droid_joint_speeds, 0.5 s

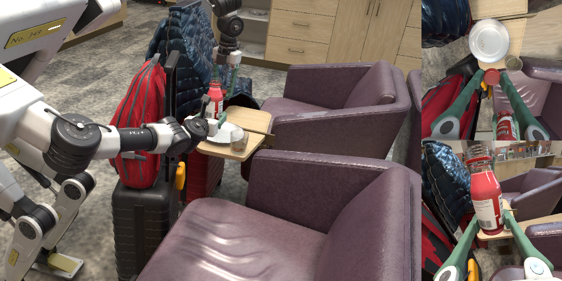R joints 101 -1 -90 64 -10 21 -125, 601 303 767, -2 98 -18, 100 3 5, 50. L joints -14 130 34 100 -61 20 27, 575 481 784, -2 -2 -100, 96 -27 -1, 39. Torso joints 244. Camera 958 -859 1361, -26 83 -49, 94 33 6

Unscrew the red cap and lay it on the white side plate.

[0.00, 0.00, 0.00, 0.00, 0.00, 0.00, 0.00, 0.67, -0.34, 0.05, -0.38, -0.26, 0.58, -0.10, -1.79, 0.77, 0.000]
